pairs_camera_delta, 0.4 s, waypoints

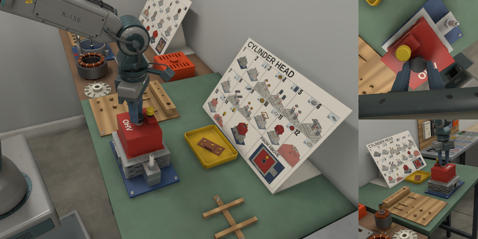R -116 -13 736, -5 76 65, -18 64 -75, 28. Base. Camera 1454, 5 -75 -66

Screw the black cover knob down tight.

position x=+1 y=+0 z=-1 rotation rx=+0.4 ry=-3.0 rz=-2.8 grip=+15 | base forward=+0 left=+0 turn_left=+0.0
